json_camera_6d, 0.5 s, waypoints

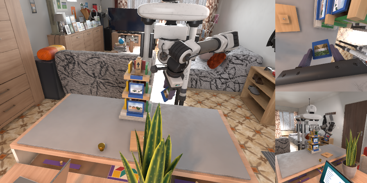R 141 0 771, -6 64 77, -18 -76 62, 59. Base. Camera 568, 3 -89 -46
{"arm": {"position": [0.141, 0.000, 0.771], "rotation": [-0.981, 0.101, -0.163, -0.181, -0.763, 0.620], "gripper": 0.059}, "base": [0.000, 0.000, 0.000]}

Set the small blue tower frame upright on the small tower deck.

{"arm": {"position": [0.078, -0.069, 0.742], "rotation": [-0.671, 0.544, -0.504, -0.739, -0.538, 0.404], "gripper": 0.049}, "base": [0.000, 0.000, 0.000]}
